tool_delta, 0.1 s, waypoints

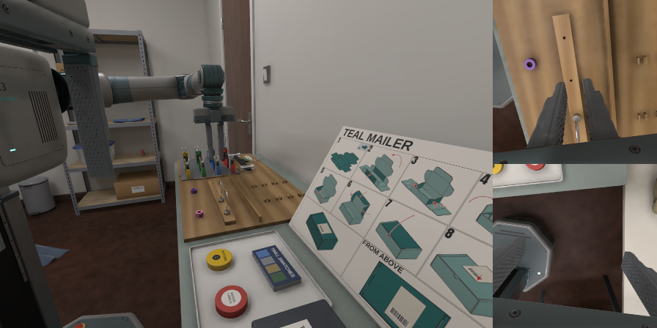R -166 76 187, 0 100 0, 6 0 -100, 128. L -110 205 786, 0 100 0, 96 0 30, 22. Base. Camera 352, -1 29 96, 100 3 0

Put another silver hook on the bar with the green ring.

R500500500500500500500 L458496510500500498500 B500500500
